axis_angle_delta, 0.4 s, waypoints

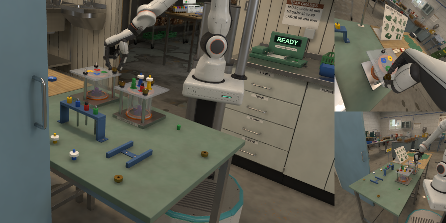R 224 -453 176, -1 -1 -100, 18 -98 1, 12, tips 20 42 177, 22 87 178, 10 63 99, -14 58 88, -31 58 79. Base. Camera 1745 92 611, -92 -16 -37, -21 97 11

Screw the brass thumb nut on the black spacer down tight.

position: 0.0 0.0 0.1; rotation: 0.93 0.35 -0.13 0.3; gripper: 1.3; thumb: -1.3 0.1 0.0; index: 1.4 0.0 0.0; middle: 0.0 0.0 0.0; ring: 0.0 0.0 -0.1; little: 0.0 0.0 -0.1
base: 0.1 0.0 0.0
